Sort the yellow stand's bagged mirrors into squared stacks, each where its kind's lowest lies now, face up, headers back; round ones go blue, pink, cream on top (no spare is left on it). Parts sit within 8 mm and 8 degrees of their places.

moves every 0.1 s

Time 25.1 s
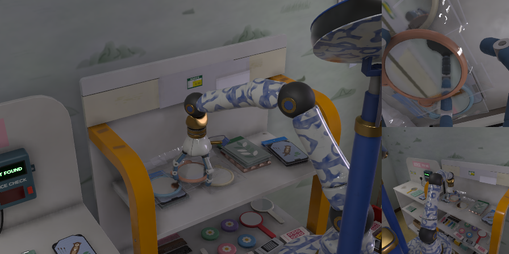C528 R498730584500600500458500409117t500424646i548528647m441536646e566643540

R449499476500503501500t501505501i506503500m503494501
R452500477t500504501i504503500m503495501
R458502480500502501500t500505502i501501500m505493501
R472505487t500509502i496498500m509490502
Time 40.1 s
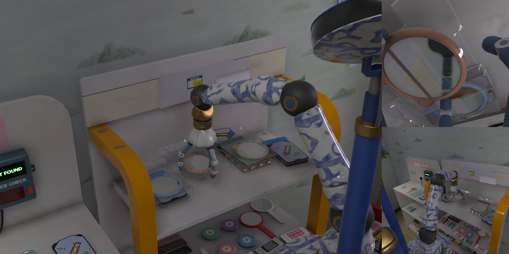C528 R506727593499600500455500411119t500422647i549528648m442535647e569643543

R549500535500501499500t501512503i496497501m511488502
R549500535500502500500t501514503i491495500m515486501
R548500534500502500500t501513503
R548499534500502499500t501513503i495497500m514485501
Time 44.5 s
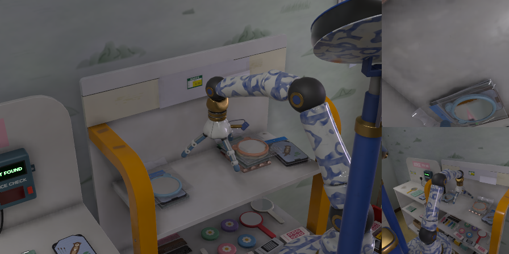C528 R515724600500600500452500412142t500392627i595555629m405555629e573641544

R451500467
R451500466500499501500
R451502465500498501500
R452505466
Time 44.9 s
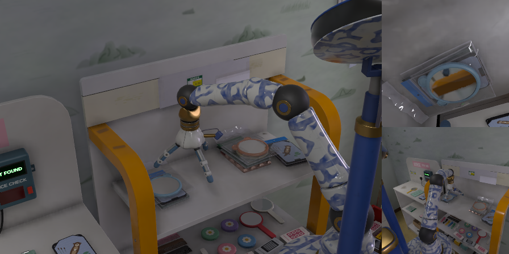C528 R493725586500600500454500411142t500392627i595555629m405555629e563646542

R455512469
R461519473500499500500
R473522482e479514495
R485523490500499501500e487509496
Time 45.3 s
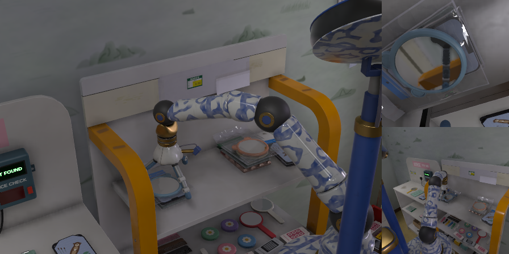C528 R478734576501600500455500411142t500392627i595555629m404555629e551653541

R495519496
R499513500
R501507501
hold
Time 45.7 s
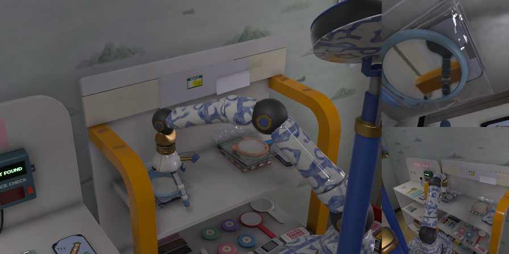C528 R478739575500600500455500411142t500392627i595555629m404555629e549655541

hold
R500500500
R500500500t500503503i497498501m503498502
R502498499500502500500t500506505i495497503m505497504
R503497499500504500500m505497503
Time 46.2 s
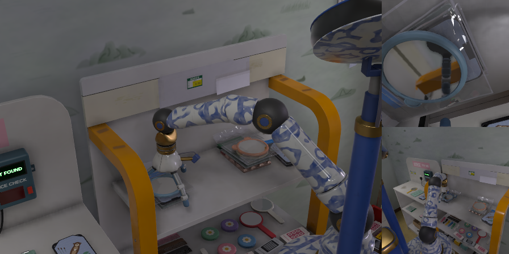C528 R478738575500600500453500412142t500396631i591552632m408553631e549654541

R502503499t500505504i496498503m505497503
R501509500500501500500t500503502i496498503m503498503
R500508500t500501501i498499501m501499501
R500503500t500501501i497498502m504498503
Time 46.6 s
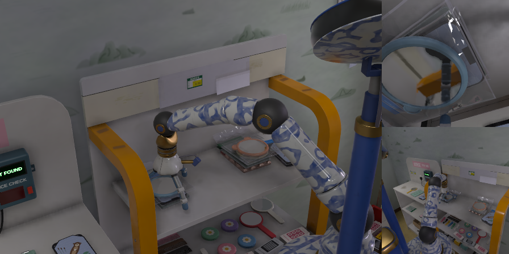C528 R478741575500600500451500413142t500399633i587551634m412550634e549654541

R500501500t500505503i493496505m509495506
Rt500501500i499499501m501500500
Rt500499499i502501498m497502497
Ri504502497
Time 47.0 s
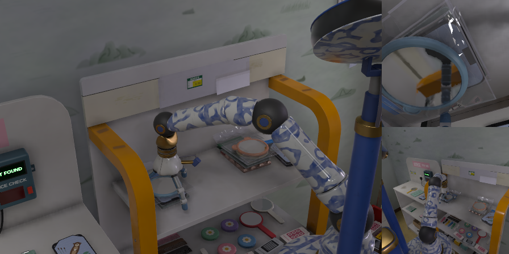C528 R478741575500600500452500413142t500401634i585549636m415549636e549655541

Rt500500501i497498503m503498503
R501497500t500506506i491495508m509495508
R501495500t500511508i489494508m511494508
R501495500t500512508i488493508m512493508
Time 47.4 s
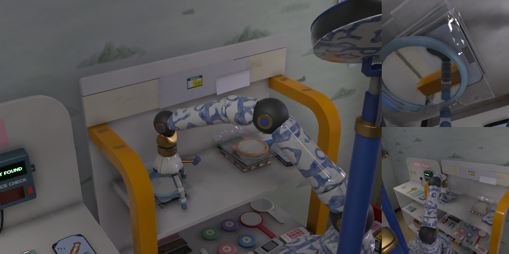C528 R479740575500600500452500413142t500408640i578545642m422545642e550654540

R500495500t500512508i488493506m511493506
R500495500t500509505i490494503m509495504
R500495500t500509503i492495502m508495502
Rt500508500i491494500m510494500
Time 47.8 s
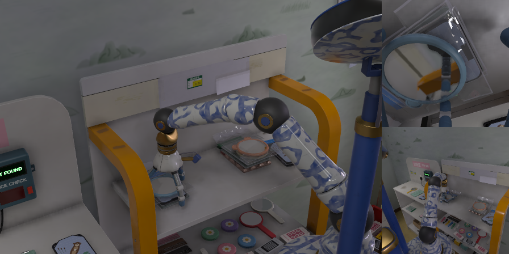C528 R479738575500600500452500413138t500421647i565538647m434538647e550654540

Rt500507500i490494500m510494500
Rt500506500i496498500m505497500
Rt500497500i496498499m498501500
Rt500503502i496498501m506495502
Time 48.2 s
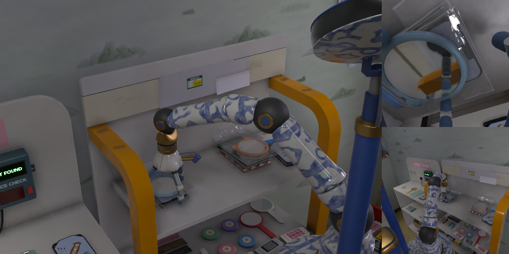C528 R479738575500600500452500413128t500422646i557533647m438537646e550654540

Rt500508503i490494502m514490503
Rt500514503i486492502m518489502
R500499500m515489502
R500498500t500516502i491495500m514486501
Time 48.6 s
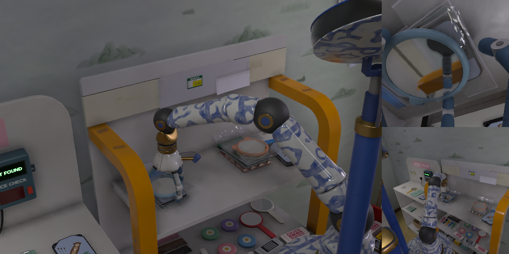C528 R478738575500600500452500413114t500424647i545526649m444538647e550654540

R500497500i495497499m512483501
R501493500
R501489500t500511502i502501500m508483501
R500486500t500508502i507504500m505485501
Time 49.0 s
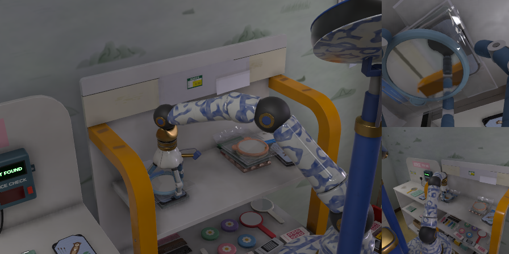C528 R479735575500600500452500413112t500425647i542524648m443538647e551653540

R500485500t501506501i509505500m503488501
R500490500t501505501i508505500m503491501
R500496500t501505501i507504500m503493501
Ri503502500m505492501
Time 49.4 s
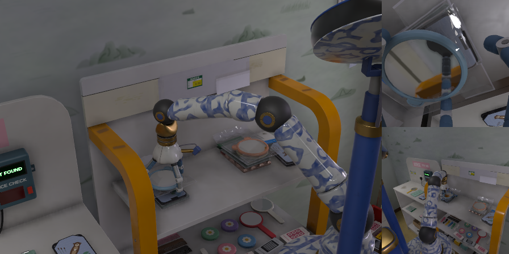C528 R478731575500600500452500413121t500424646i551530648m440536646e551653540

Rt501510502i496498500m510489501
R501500500t501514502i490494499m516486501
R505500502t501515503i489494500m517485502
R511499505t501515503
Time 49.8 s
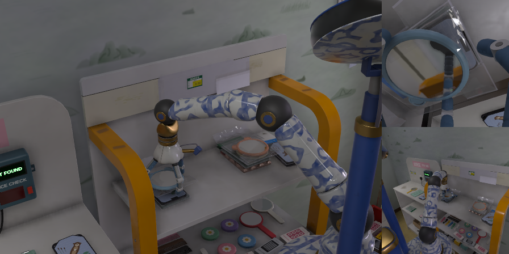C528 R479731576500600500452500412113t500425646i543525648m443537646e552652540

R524499512t501512502i500500501m510485501
R536501519t501509502i506503500m505486501
R546505524500501500500t501507502i508505500m503489501
R550509526t501506501i508505499m503491501
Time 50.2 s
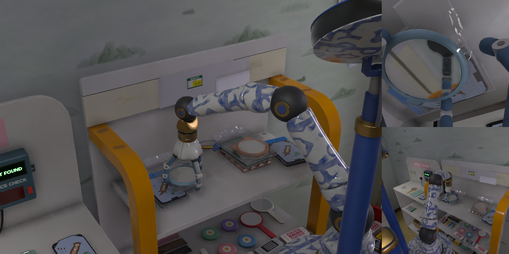C528 R497733584499600500451500413117t500424646i547527648m441536646e561646541

R552514528t501505501i507504499m504493501
R550517527i504502499
R545518523t501509502i498499500m509490502
R537516519500501499500t501513503i491495501m515487502
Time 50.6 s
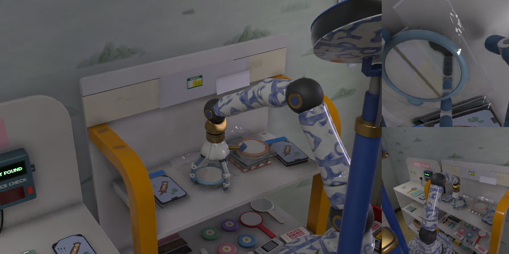C528 R516739593499600500451500413121t500424646i551530647m440536646e571641543

R522513511t501515503i489494501m517485502
R509509505t501515503i492495500
R502504501t501514502m513484501
Rt501510502i503500500m508485501
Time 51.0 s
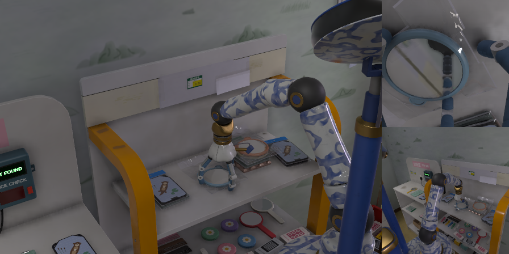C528 R522743596500600499450499413113t500425646i542526647m443537647e573641544

Rt501508502i507502500m504487501
Rt501506501i509503500m503490501
Rt501505501i510503500m503493501
R500501500t500504501i509503500m503495501
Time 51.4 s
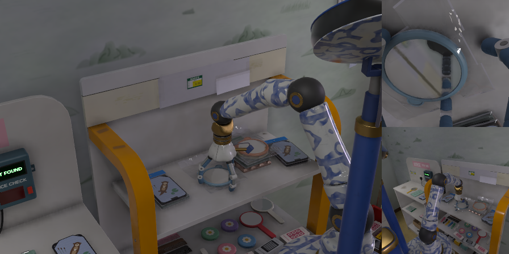C528 R522743596500600499450499413118t500424646i547528647m440536646e573642544

R499500500i508503500
R499500501501501501500i504501500m504495501
R498501501t501508502i494496501m508492502
Rt501512503i487492501m514489502
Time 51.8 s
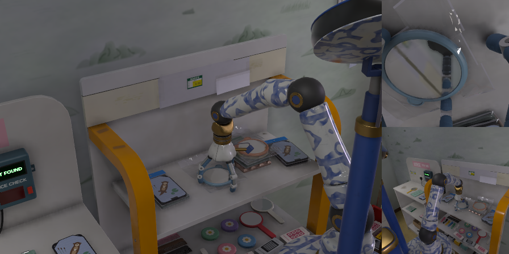C528 R522743596500600499449499414121t500424646i553529647m441536646e573642544

Rt501514502i483491500m517488501
Rt501514502m516487501
Rt501514502i493497500m514485501
Rt501509502i501501501m509491502
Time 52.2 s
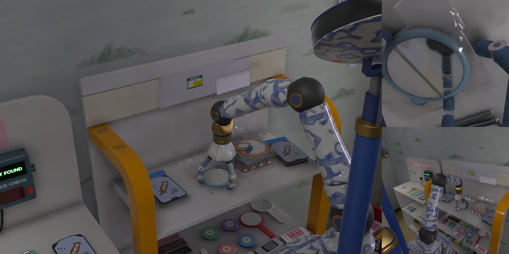C528 R522743596500600499449499414110t500426646i541523647m445539646e573642545

Rt500503501m502496501
Rt500499500i503501500m499500500
R500498500t500499500i503502500m498500500
R500493500t500498500i504502500m498500500
